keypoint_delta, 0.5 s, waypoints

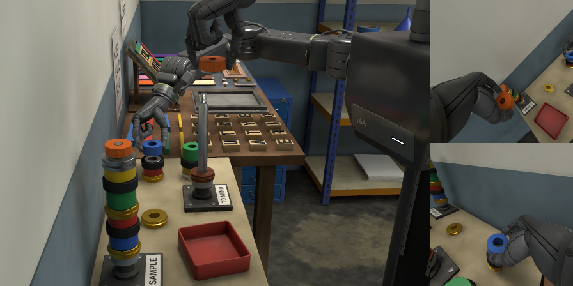R -129 417 962, 21 81 -55, -93 0 -35, 23, tips 13 15 104, 13 64 105, 5 38 53, -9 35 47, -18 35 43. L 0 151 649, 0 100 0, 100 0 0, 20, tips 14 -17 104, 13 -61 106, 5 -37 53, -8 -36 47, -18 -35 42. Base. Camera 1346, 1 39 92, 100 -3 0

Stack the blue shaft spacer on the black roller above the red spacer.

R500512501486501494514501504t502521495i502479494m500500500r500500500l500500500 L500500500485500500515500500t502478494i502521494m500500500r500501501l500500500 B500500500
